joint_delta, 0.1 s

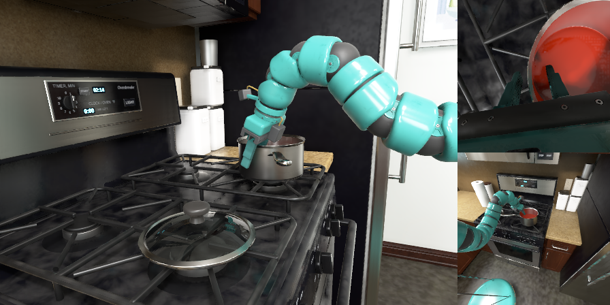R joints 2 10 -13 27 -39 -37 -7, 699 -200 1013, 40 -18 -90, -20 -97 11, 42. Torso joints 823. Camera 446 471 1190, 41 -88 -22, -91 -42 -3

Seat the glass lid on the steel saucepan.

R501501497500492500497500
